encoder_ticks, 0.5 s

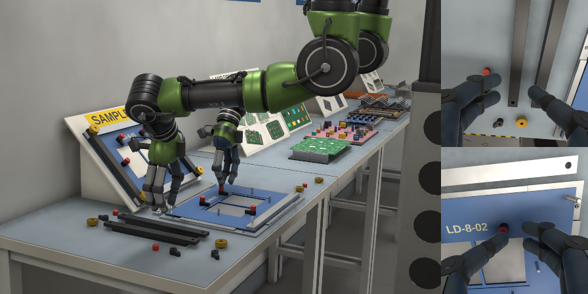R joints -3 -2 78 42 -77 83, 428 -128 44, 0 1 -100, 0 -100 -1, 15, tips 0 -16 144, 12 16 147, -12 17 147. L joints 12 -8 91 39 -91 77, 397 215 82, 1 0 -100, 1 -100 0, 31, tips 0 24 145, 12 -23 146, -12 -23 146. Torso joints 826. Base. Camera -227 1228 468, 43 -88 -22, -89 -45 3
2011,2028,2932,2522,1168,2993,15,0,-16,144,12,16,147,-12,17,147,2179,1959,3079,2495,1011,2923,31,0,24,145,12,-23,146,-12,-23,146,826,0,0,2048

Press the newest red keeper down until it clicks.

2004,2019,2971,2512,1151,3020,19,0,-20,146,12,16,147,-12,17,147,2180,1958,3082,2495,1010,2924,31,0,25,145,12,-24,147,-12,-24,147,825,0,0,2048
